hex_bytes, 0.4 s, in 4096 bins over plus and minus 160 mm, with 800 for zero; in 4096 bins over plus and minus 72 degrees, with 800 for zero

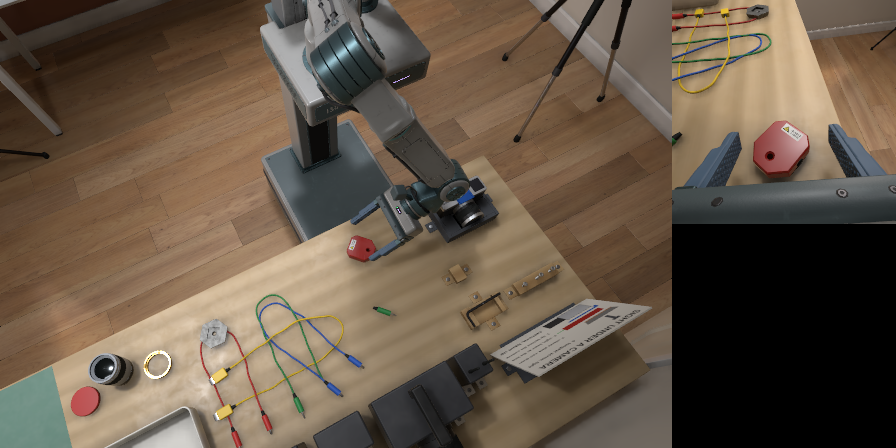R 50 939 383, -75 57 -33, -41 0 91, 86. Base. Camera 1841, -2 91 41, 100 2 0

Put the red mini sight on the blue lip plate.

7F47F482A7FC80080636B800800800
